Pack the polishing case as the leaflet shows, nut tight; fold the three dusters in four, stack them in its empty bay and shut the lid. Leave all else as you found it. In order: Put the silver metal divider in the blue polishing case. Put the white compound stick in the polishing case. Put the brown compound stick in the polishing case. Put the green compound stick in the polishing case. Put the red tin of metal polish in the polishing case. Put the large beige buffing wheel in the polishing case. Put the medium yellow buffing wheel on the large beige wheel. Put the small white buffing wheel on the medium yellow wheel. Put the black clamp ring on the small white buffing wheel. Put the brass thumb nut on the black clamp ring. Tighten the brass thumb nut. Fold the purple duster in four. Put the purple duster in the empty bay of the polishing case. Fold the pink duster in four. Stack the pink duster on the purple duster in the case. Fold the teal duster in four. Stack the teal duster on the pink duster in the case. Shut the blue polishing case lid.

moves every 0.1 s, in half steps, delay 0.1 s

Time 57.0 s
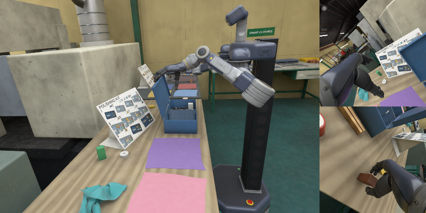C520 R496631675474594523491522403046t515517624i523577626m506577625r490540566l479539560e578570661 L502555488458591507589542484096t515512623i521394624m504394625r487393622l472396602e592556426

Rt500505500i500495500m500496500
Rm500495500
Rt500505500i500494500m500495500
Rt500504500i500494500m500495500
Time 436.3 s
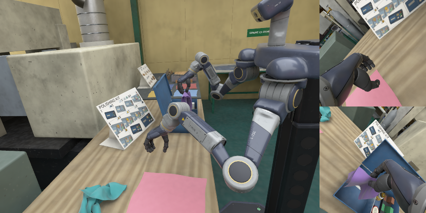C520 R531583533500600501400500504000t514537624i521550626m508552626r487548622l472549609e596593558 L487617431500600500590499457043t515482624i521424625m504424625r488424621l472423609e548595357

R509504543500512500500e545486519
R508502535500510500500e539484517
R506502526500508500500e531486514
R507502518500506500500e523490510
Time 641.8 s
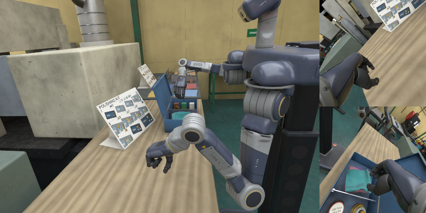C520 R532598558501600500466500406025t515527624i521567625m504566625r488568622l472569609e607556557 L489607386491599506586511450017t515475625i515431626m506457574r490460566l478461559e558621368

R500494498500502500500t500493500i500507500m500508500r500507500l500508500 L504502496t500511500i500489500e499502520
R500488500500506500500m500507500 L506502494502500502500t500519500i500481500
R500484500502510500500 L508502493502498504500t500525500i500475500
R500480500502514498500 L511502491502498504500t500526499i500475499
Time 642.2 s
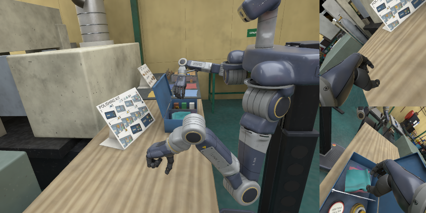C520 R532597558501600500464500407037t515521624i521572625m504573625r488573622l472575609e607556557 L489608386490599506586511450031t515484625i515421626m506457574r490460566l478461559e558622373

R500476502504516498500e506482500 L513504491504500506500t500520498i500482498
R498472502504518498500e512474499 L513506491504500506500
R498470502504520498500e510476499 L515506489504498506500
R496468504504522498500 L517506487503498508500
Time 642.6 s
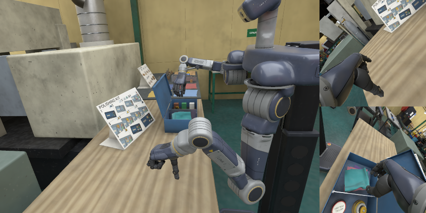C520 R531592559502600502454503411039t515520624i521574625m504574625r488575622l472577609e609552557 L491609385486599508586516451070t515511623i515395624m506457574r490460566l478461559e563623375

R496466504504524496500 L517506487503498508500
R498466504504524496500 L517506489503498508500
R498466502504522496500 L517508489504498506500
R498468502504522498500 L517508487506500506500
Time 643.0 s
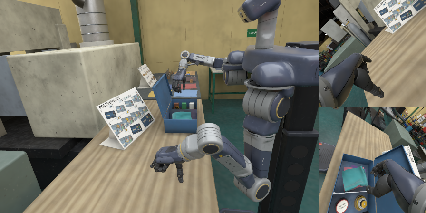C520 R530585560506600505439507421039t515520624i521574625m504574625r488575622l472577609e611548557 L494610382480597510586522453071t515512623i515396624m506457574r490460566l478461559e571625378

R496466504504524498500 L517508487505500508500
R494466504504524498500e506472496 L517506487503498508500
R492468503504522498500e498466498 L517506487503498508500
R490470505504522496500 L517508487503498508500
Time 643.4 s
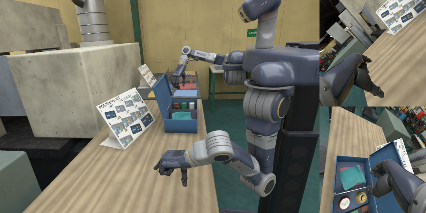C520 R529578562508599506426510433039t515520624i521574625m504574625r488575622l472577609e612543556 L497612380474596513585529455071t515512623i515396624m506457574r490460566l478461559e578624383

R488470507502524498500 L517508487503498508500
R484470507502524498500 L517508489504500506500
R482470507502522498500 L517508489506500506500
R482470507500522498500 L517508487505498508500
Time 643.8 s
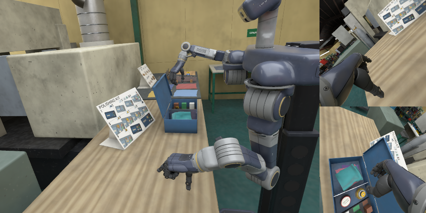C520 R526572564512599507416513448039t515520624i521574625m504574625r488575622l472577609e611537556 L501613378469594515583535456071t515512623i515396624m506457574r490460566l478461559e585623389

R482470507500524498500 L517508487503498508500
R480470507502524498500e480492503 L517506487503498508500
R479470509502522498500e480496503 L517508487506498506500
R481472509500522498500e480496503 L517508489506500506500
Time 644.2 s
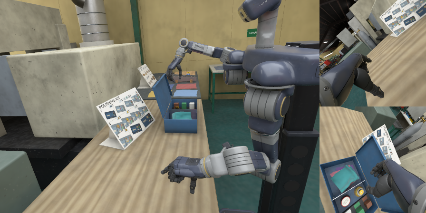C520 R521565566515599505408515464039t515520624i521574625m504574625r488575622l472577609e607533556 L504615376463591518581541459071t515512623i515396624m506457574r490460566l478461559e590621394

R482470507502524498500e476498504 L517506489503500508500
R480472507502524498500e474502504 L519508487503498508500
R475474508502522500500e472504504 L517508487503498508500
R471478508500522500500e464506506 L517508487504498506500
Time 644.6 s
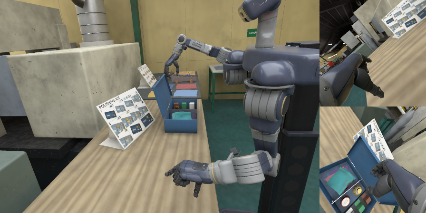C520 R517559568517599503403517481039t515520624i521574625m504574625r488575622l472577609e602532557 L507616374457588520579547461071t515512623i515396624m506457574r490460566l478461559e593619399

R465482510500522500500e458508505 L517508487504498506500
R459486509502520502500e452510505 L517508489503500508500
R453490511502518502500e448512503 L517508489505500508500
R449492511502518502500e444510500 L517508487506498506500
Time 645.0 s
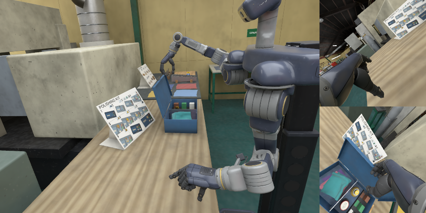C520 R509556571517599500401517496039t515520624i521574625m504574625r488575622l472577609e593534558 L510618372452585522576553463071t515512623i515396624m506457574r490460566l478461559e595618403

R449496511502516504500e448512499 L515508489504498506500
R451496509500514504500e456508495 L515508489504500506500
R457496509500514504500e456506495 L513506491504500506500
R465496508502512502500e462510494 L511504491
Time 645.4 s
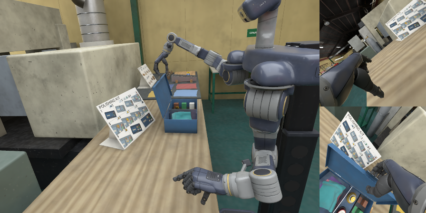C520 R497555573515599498401515509039t515520624i521574625m504574625r488575622l472577609e582536558 L513619370448582524574558465071t515512623i515396624m506457574r490460566l478461559e595617406

R474498504502508502500e470508496 L510504493502500504500e506498502
R480498503502506502500 L508502495
R490498499502504502500 L504502496502500502500
R498498498
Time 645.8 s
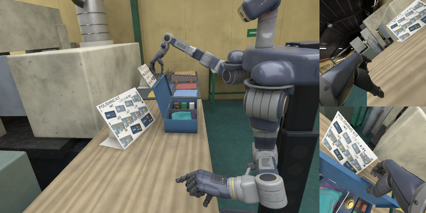C520 R490555575513599497402513516039t515520624i521574625m504574625r488575622l472577609e575537557 L515620369445580525572561466071t515512623i515396624m506457574r490460566l478461559e596616407

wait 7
R502498496 L502500496
hold
hold
L500500496
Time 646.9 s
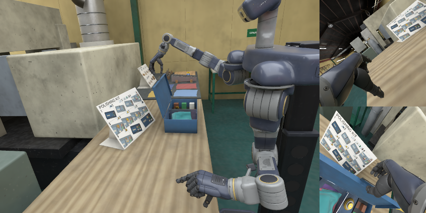C520 R490555575512599498402513517039t515520624i521574625m504574625r488575622l472577609e575537556 L515620369445579526572561467071t515512623i515396624m506457574r490460566l478461559e596616407

hold
Rt500504500i500497500m500497500r500496500l500496500
R502500496t500506500i500496500m500495500r500494500l500494500 L502500498
R502504496i500496500
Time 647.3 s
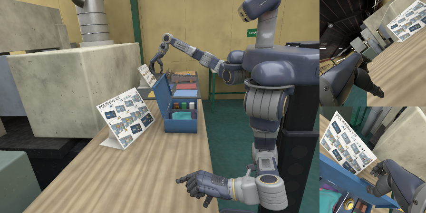C520 R490555575513599498402513517036t515521624i521572625m504573625r488573622l472575609e575537556 L515620368445579526572561467071t515512623i515396624m506457574r490460566l478461559e595616407

R504508498500502498500t500504500i500496500m500495500r500494500l500495500
R504512498t500504500i500496500m500495500l500496500
R502514498498500498500i500496500
R502516498498502496500t500504499i500498500m500499500
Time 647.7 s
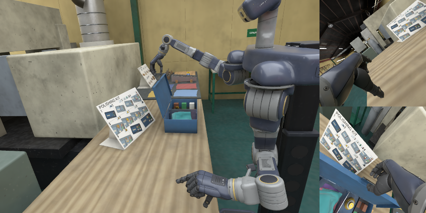C520 R490557575514599497402514517025t515527624i521567625m504566625r488566622l472568609e575538557 L515620368445579526572561467071t515512623i515396624m506457574r490460566l478461559e595616407

R502518498500502496500t500501500i500498500m500499500
R504518496t501506499i500497500m500498500
R504516498500500498500t500499500i500499500m500499500
R504514498500502498500
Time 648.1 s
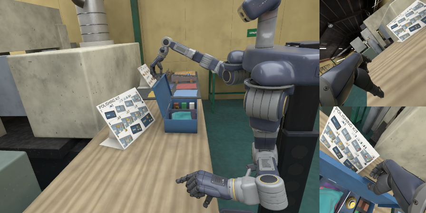C520 R491562575516599497403516518018t515531624i521564625m504564625r488565622l472568609e575540557 L515620368445579526572561467071t515512623i515396624m506457574r490460566l478461559e595616407

R502510498500502498500
R502506498t500499501
R502504496500500498500
hold
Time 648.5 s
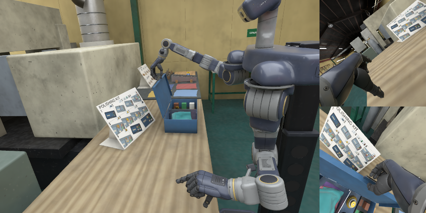C520 R491564576517598496403518519021t515529624i521565625m504564625r488565622l472568609e575542557 L515620368445579526572561467071t515512623i515396624m506457574r490460566l478461559e595616407

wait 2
Rt500506500i500495500m500495500r500494500l501495500
hold
Rt500506500m500495500r500494500l500495500
Rt500502499i500499500m500499500l500496500
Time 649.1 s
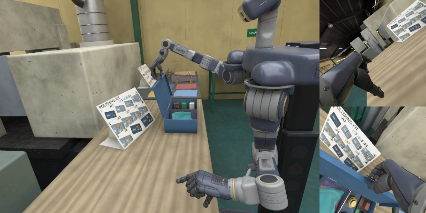C520 R491564575518598496403518519013t515533625i521561625m504561625r488561622l473564609e575542557 L515620368445579526572561467071t515512623i515396624m506457574r490460566l478461559e595616407

Rt500506498i500497499m500498499
Rt500501500i501500500m500499500
Rt500505499i500498500m500499500
Rt500505499i500498500m500499500r500496500l500496500
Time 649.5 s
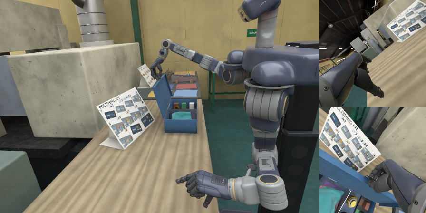C520 R491564575518598496403518519006t515537624i521559625m504558625r488559622l472560609e575542557 L515620368445579526572561467071t515512623i515396624m506457574r490460566l478461559e595616407

Ri500497499r500499500l500499500
Rt500497501i500499500m500499500l500501500
Rr500501499l500502500
Rt500496501
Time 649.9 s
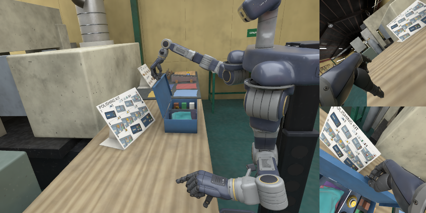C520 R491564575518598496403518519005t515538624i521558625m504558625r488558622l472559609e575542557 L515620368445579526572561467071t515512623i515396624m506457574r490460566l478461559e595616407

Rt500498500
Rt499500500
Rt500501500
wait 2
R510496497502500504500
R518494495501500508500
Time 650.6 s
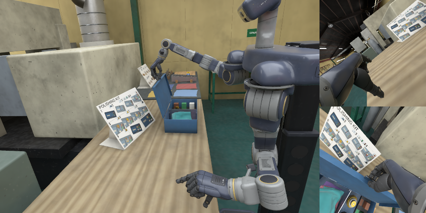C520 R491564575517598497403518519006t515536625i521557625m504558625r488558621l472560609e575542557 L515620368445579526572561467071t515512623i515396624m506457574r490460566l478461559e595616407

R526492494501500508500
R530492494501500510500e544512507
R535494492503500512500e550514507
R541494491503500512500e554522505
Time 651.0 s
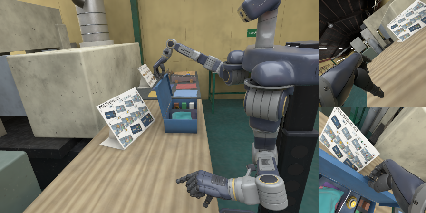C520 R496563575510599498402510519007t515536625i521558625m504558625r488558621l472560609e582544559 L515620368445579526572561467071t515512623i515396624m506457574r490460566l478461559e595616407

R543494489503500514500e556526504
R543496489501500516500e558528500
R543498489501500514500
R543500489503500514500
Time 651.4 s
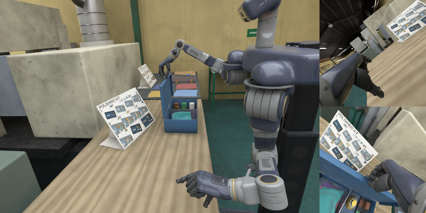C520 R504563573499600500402499519007t515536625i521558625m504558625r488558621l472560609e595550559 L515620368445579526572561467071t515512623i515396624m506457574r490460566l478461559e595616407

R543502489503500514500
R543502491503500514500
R543504491503500514500
R541506489503500514500
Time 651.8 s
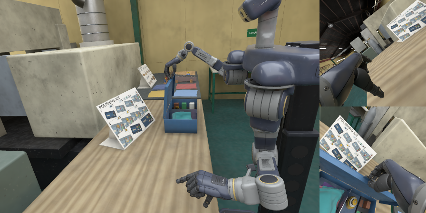C520 R513563571488599503403488519006t515536625i521557625m504557625r488558621l472560609e607558557 L515620368445579526572561467071t515512623i515396624m506457574r490460566l478461559e595616407

R541508489501498514500
R541508491501498514500
R541510491503500514500e526566472
R541512491503500514500e512578467
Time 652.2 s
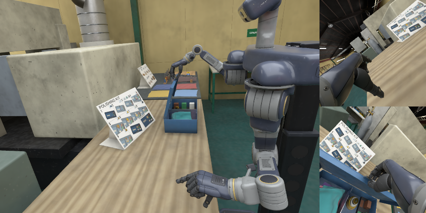C520 R521565570477597505405476518007t515536625i521557625m504557625r488558621l472560609e616568553 L515620368445579526572561467071t515512623i515396624m506457574r490460566l478461559e595616407

R539514490503500514500e508580462
R539514490503500514500e503576460
R537516490503500514500t500501499e495574458
R537518490503500514500e493570453
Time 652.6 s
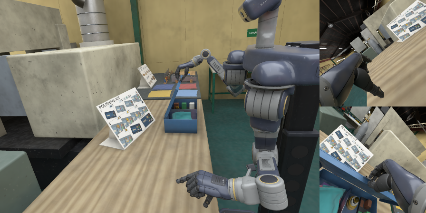C520 R529568568466594507408465518007t515535625i521557625m504557625r488558621l472560609e618585545 L515620368445579526572561467071t515512623i515396624m506457574r490460566l478461559e595616407

R537518490503500514500e489568449
R535520490501500514500e483564447
R533522490501500514500t500503499e479560447
R533522490503498514500e475556446
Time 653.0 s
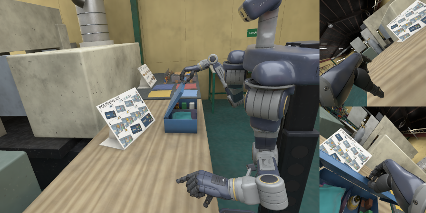C520 R537573567455589509413454518008t515535624i521557625m504557625r488558621l472560609e616601533 L515620368445579526572561467071t515512623i515396624m506457574r490460566l478461559e595616407

R533524492503498514500e472552444
R531524492503500514500e471544446
R527522492503500512500t500503500e475534452
R522518493501500510500e478524463
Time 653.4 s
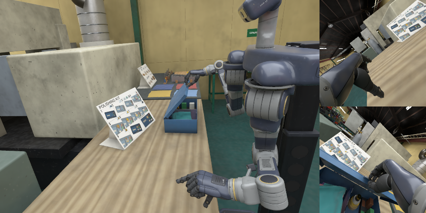C520 R543578565446583511418444516007t515535624i521557625m504557625r488558621l472560609e610612521 L515620368445579526572561467071t515512623i515396624m506457574r490460566l478461559e595616407

R516514495501500508500t500504500e482518471
R512512495502498506500e485514477
R506508496
hold
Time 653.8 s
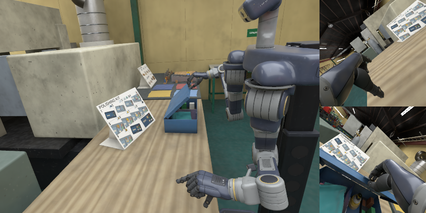C520 R547581565441580512422440515007t515536625i521557625m504557625r488558621l472560609e606617513 L515620368445579526572561467071t515512623i515396624m506457574r490460566l478461559e595616407

R500498498500500500500
Rt501504498
hold
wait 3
R504502496500500502500
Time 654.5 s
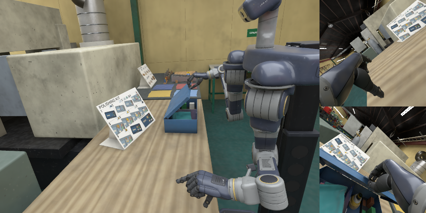C520 R547582565441580512422440515007t515536624i521557625m504557625r488558621l472560609e606617513 L515620368445579526572561467071t515512623i515396624m506457574r490460566l478461559e595616407

R510510495502500506500e485510481
R516516493501500508500e480514471
R518520493501500510500e480514467
R520524493503500512500e476514462
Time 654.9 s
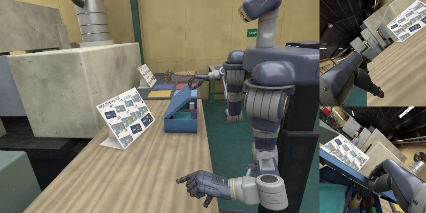C520 R548584564438577512424437515006t515536624i521557625m504557625r488558621l472560609e603619509 L515620368445579526572561467071t515512623i515396624m506457574r490460566l478461559e595616407

R522528493503500512500e474514460
R522532493503500514500e474512460
R522534493503498514500t500504500e476510462
R522534493503498514500e478508465
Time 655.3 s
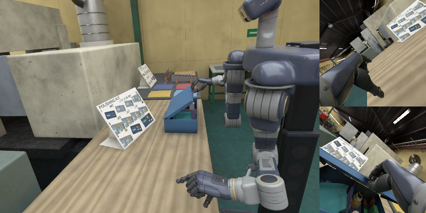C520 R553590563430571514431429514006t515536624i521557625m504557625r488558621l472560609e598622500 L515620368445579526572561467071t515512623i515396624m506457574r490460566l478461559e595616407

R520534495503500514500e480506467
R516536495503500514500t501504499e482504471
R516536495503500514500t501504499e486504473
R514536495503500514500
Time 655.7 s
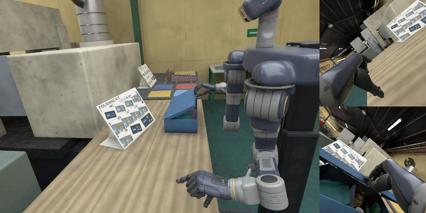C520 R557598562423562515439421512006t515536625i521557625m504557625r488558621l472560609e593624492 L515620368445579526572561467071t515512623i515396624m506457574r490460566l478461559e595616407

R514536495503500514500
R512536497503500514500
R512538497501500514500t501504498
R510538497501498514500
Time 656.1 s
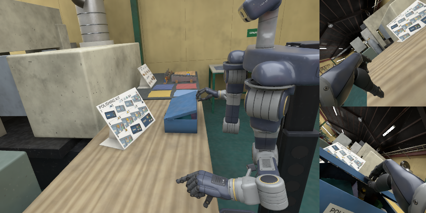C520 R560606562417552517448415510006t515536625i521557625m504557625r488558621l472560609e592624487 L515620368445579526572561467071t515512623i515396624m506457574r490460566l478461559e595616407

R508538497503500514500
R508536497503500514500
R506532496503500512500
R504526498503500510500
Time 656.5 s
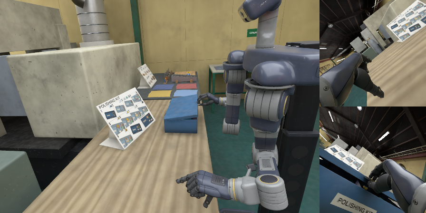C520 R562614562411543517458410508007t515536624i521557625m504557625r488558621l472560609e591624485 L515620368445579526572561467071t515512623i515396624m506457574r490460566l478461559e595616407

R504522498501500508500
R502518498502500506500t500505499
R502516498502500506500
R502514498502500506500
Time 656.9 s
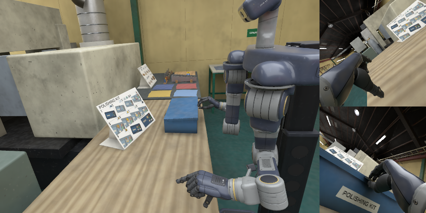C520 R562619562409536518465407507007t515536624i521557625m504557625r488558621l472560609e591624485 L515620368445579526572561467071t515512623i515396624m506457574r490460566l478461559e595616407

R502510498
R500504498500498502500
R500500498
R500498498500500500500
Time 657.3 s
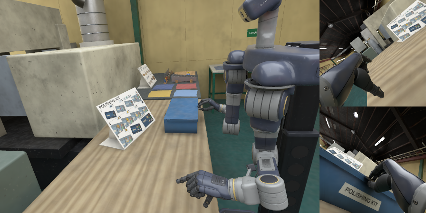C520 R562622561407533518468406506006t515536624i521557625m504557625r488558621l472560609e591624485 L515620368445579526572561467071t515512623i515396624m506457574r490460566l478461559e595616407

hold
hold
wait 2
R502502498
R504504498500500502500t501505499
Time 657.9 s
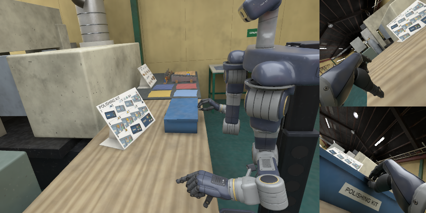C520 R562622561407533518468406506006t515536624i521557625m504557625r488558621l472560609e591624485 L515620368445579526572561467071t515512623i515396624m506457574r490460566l478461559e595616407

R502504498
R502502498502500502500
hold
hold
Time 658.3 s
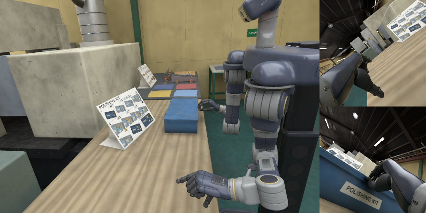C520 R562623561407532518469405506005t515537624i521557625m504558625r488558621l472560609e591624485 L515620368445579526572561467071t515512623i515396624m506457574r490460566l478461559e595616407

hold
Rt501503499
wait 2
Rt500493499i500509500m500509500r500508500l500508500
Rt500482499i500520500m501515500r500516500l500516500
Rt500470499i500523500m500523500r500522500l499519501
Rt500470500i500526500m500524500r500524500l500525499
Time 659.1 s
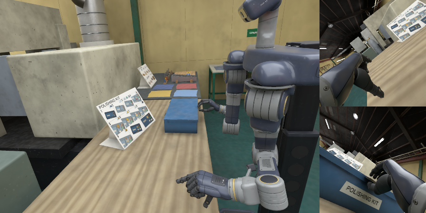C520 R562623561407532518469405506027t515527624i521570626m504568625r488569622l472571609e591624485 L515620368445579526572561467071t515512623i515396624m506457574r490460566l478461559e595616407

Rt500472501i500525500m500525501r500526500l499524496
Rt500477499i500522499m500525500r500523500l501520494
Rt500485499i500513499m500519500r500516500l501511495
Ri500507499m500511499r500508500l501508496
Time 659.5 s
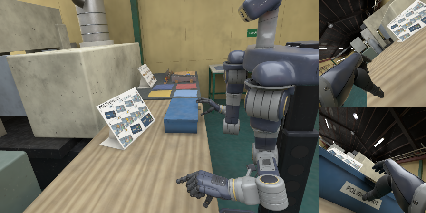C520 R562623561407532518469405506092t515493624i521600625m504600626r488600622l472598606e591624485 L515620368445579526572561467071t515512623i515396624m506457574r490460566l478461559e595616407

Ri500504499r500505500
hold
hold
hold
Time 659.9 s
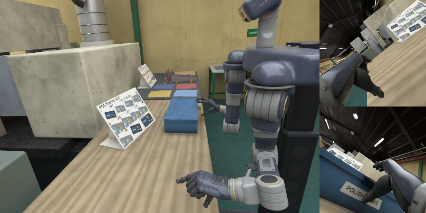C520 R562623561407532518469405506096t515488623i521604625m504607625r488607622l472603603e591624485 L515620368445579526572561467071t515512623i515396624m506457574r490460566l478461559e595616407

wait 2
R504498498
R508498499
R512498499
R516496497500500498500
